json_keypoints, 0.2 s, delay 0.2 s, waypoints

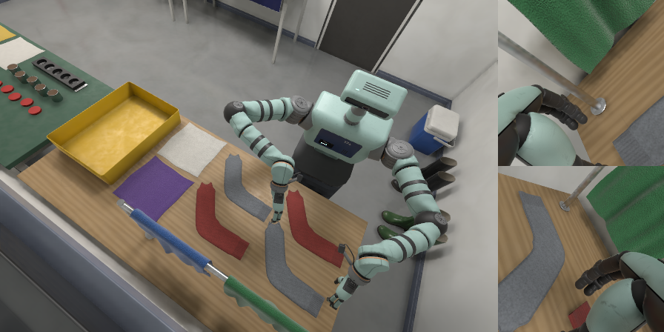R 531 -113 972, 0 0 -100, 93 37 0, 54, tips 13 7 105, 18 72 105, 4 75 105. L 691 180 971, -1 0 -100, -100 7 1, 51, tips 13 -9 105, 18 -71 106, 4 -74 105. Base. Camera 904 -133 1832, -50 -17 -85, -46 88 10
{"right": {"points": [531.2, -112.1, 1091.7, 496.7, -126.3, 971.8, 565.5, -98.7, 971.7], "thumb": [12.9, 6.7, 104.6], "index": [17.7, 72.1, 105.3], "middle": [3.5, 74.7, 105.2]}, "left": {"points": [692.1, 179.6, 1091.1, 655.7, 182.5, 971.3, 726.8, 177.6, 970.8], "thumb": [13.0, -8.8, 104.8], "index": [17.6, -70.9, 105.7], "middle": [3.6, -74.4, 105.2]}, "base": [0.0, 0.0, 0.000]}

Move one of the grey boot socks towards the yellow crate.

{"right": {"points": [538.8, -88.2, 1038.0, 512.0, -101.0, 918.0, 566.0, -75.7, 918.1], "thumb": [13.2, 17.3, 104.3], "index": [17.7, 62.9, 105.4], "middle": [3.5, 70.7, 105.2]}, "left": {"points": [712.8, 182.9, 1037.8, 682.3, 185.5, 917.7, 744.3, 180.2, 918.0], "thumb": [13.0, -16.6, 104.0], "index": [17.6, -64.2, 105.1], "middle": [3.6, -69.5, 105.2]}, "base": [0.8, 0.6, 0.000]}
